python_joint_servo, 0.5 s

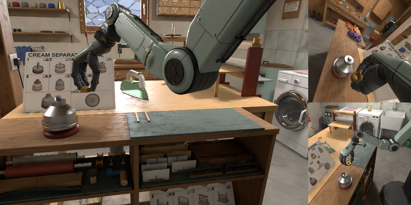R joints -2 29 90 18 -86 -27, 716 106 1031, -1 0 -100, 84 55 -1, 36, tips 28 35 149, 30 88 150, 6 92 150, -16 93 146. Torso joints 755. Camera -19 345 1199, 77 -56 -30, -58 -81 2
arm.servo_j([-0.043, 0.501, 1.570, 0.311, -1.509, -0.467])
arm.gripper.move(0.036)
arm.move_thumb(0.028, 0.035, 0.149)
arm.move_index(0.030, 0.088, 0.150)
arm.move_middle(0.006, 0.092, 0.150)
arm.move_ring(-0.016, 0.093, 0.146)
torso.move(0.755)

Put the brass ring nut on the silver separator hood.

arm.servo_j([-0.169, 0.618, 1.356, 0.293, -1.390, -0.452])
arm.gripper.move(0.021)
arm.move_thumb(0.029, 0.046, 0.147)
arm.move_index(0.029, 0.078, 0.149)
